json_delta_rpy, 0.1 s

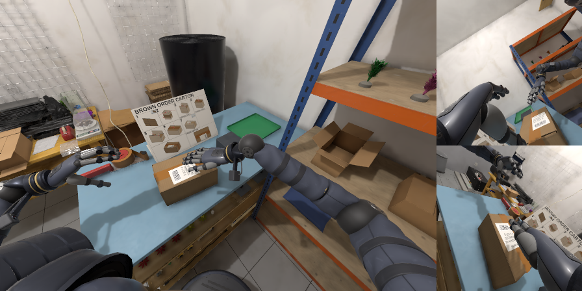R 441 162 935, 1 18 -98, 3 98 18, 29, tips 55 104 75, 27 143 96, 5 153 103, -17 146 97, -40 123 85. L 299 433 1025, 56 -61 -56, -46 34 -82, 96, tips 15 11 123, 21 -105 125, 4 -106 126, -13 -106 122, -28 -103 103. Base. Head 17 43. Camera 129 25 1397, 70 22 -68, 30 -96 0

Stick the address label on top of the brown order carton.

{"right": {"position": {"x": 12.0, "y": -12.2, "z": 14.6}, "rotation": {"roll": -1.1, "pitch": 0.1, "yaw": 0.1}, "ring": {"ring_x": 0.0, "ring_y": -0.8, "ring_z": 1.2}}}
